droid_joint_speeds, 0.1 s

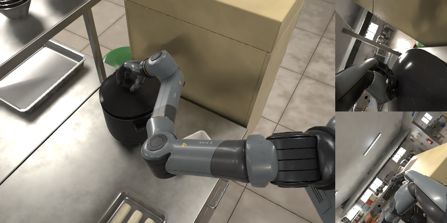R joints 22 33 6 117 -79 56 -128, 464 -72 651, -23 97 6, 97 22 7, 96, tips 17 -13 122, 29 106 124, 6 107 125, -18 107 121. L joints 31 60 -42 84 15 -68 53, 652 491 255, -4 45 -89, -92 -37 -15, 32, tips 18 -23 123, 26 -73 125, 6 -70 125, -14 -65 121. Torso joints 821. Camera -169 526 1120, 60 -13 -79, -22 -97 -1

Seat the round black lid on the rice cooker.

[0.00, 0.00, 0.00, 0.01, 0.00, 0.00, 0.01, 0.00, 0.000, 0.000, 0.000, 0.000, 0.000, 0.000, 0.000, 0.000, 0.000, 0.000, 0.000, 0.000, -0.02, -0.03, 0.01, -0.06, 0.08, 0.06, -0.02, 0.82, 0.000, 0.000, 0.000, 0.000, 0.000, 0.000, 0.000, 0.000, 0.000, 0.000, 0.000, 0.000, 0.000]
